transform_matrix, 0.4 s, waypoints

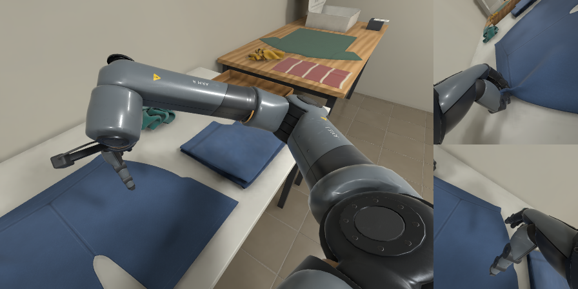R 520 -56 942, 0 0 -100, 100 0 0, 96, tips 17 -13 122, 29 106 123, 6 107 125, -18 107 121. L 625 314 815, 2 -5 -100, -46 88 -6, 4, tips 19 -45 117, 25 -62 122, 6 -68 122, -15 -70 121. Base. Head -35 42. Camera 119 -48 1318, 61 -43 -67, -57 -82 0
right matrix: 0.000 1.000 -0.001 0.520 1.000 0.000 0.001 -0.056 0.001 -0.001 -1.000 0.942; gripper: 0.096; thumb: 0.017 -0.013 0.122; index: 0.029 0.106 0.123; middle: 0.006 0.107 0.125; ring: -0.018 0.107 0.121
left matrix: -0.886 -0.464 0.018 0.625 -0.465 0.884 -0.055 0.314 0.009 -0.057 -0.998 0.815; gripper: 0.004; thumb: 0.019 -0.045 0.117; index: 0.025 -0.062 0.122; middle: 0.006 -0.068 0.122; ring: -0.015 -0.070 0.121
base: 0.000 0.000 0.000
head: -0.610 0.735

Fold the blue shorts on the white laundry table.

right matrix: 0.000 1.000 -0.001 0.520 1.000 0.000 0.000 -0.056 0.000 -0.001 -1.000 0.942
left matrix: -0.885 -0.465 0.018 0.626 -0.465 0.884 -0.055 0.312 0.010 -0.057 -0.998 0.813; gripper: 0.014; thumb: 0.017 -0.033 0.122; index: 0.025 -0.064 0.124; middle: 0.006 -0.066 0.124; ring: -0.014 -0.065 0.121
head: -0.608 0.735
